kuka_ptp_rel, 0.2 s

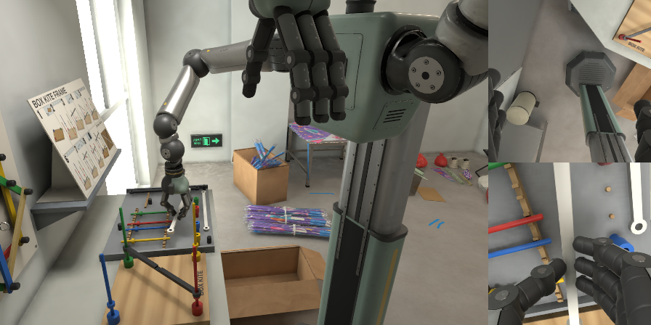R joints 77 62 -118 104 -54 -15 -21, 406 -369 91, -1 -2 -100, -87 49 0, 6, tips 0 -12 144, 23 12 146, 0 12 147, -23 12 146. L joints 163 35 -138 112 -76 51 -122, 440 257 603, 0 0 -100, 0 -100 0, 126, tips 0 76 145, 23 -74 147, 0 -74 147, -23 -74 147. Torso joints 912. Base. Camera 658 570 670, -44 -81 -38, -88 47 2

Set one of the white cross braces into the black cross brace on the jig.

R: PTP_REL {A1 3.93, A2 -3.65, A3 1.56, A4 2.61, A5 -5.25, A6 1.35, A7 13.02}
R: GRIP(0.0)
L: PTP_REL {A1 -0.05, A2 -0.02, A3 0.03, A4 0.00, A5 0.03, A6 -0.02, A7 0.06}
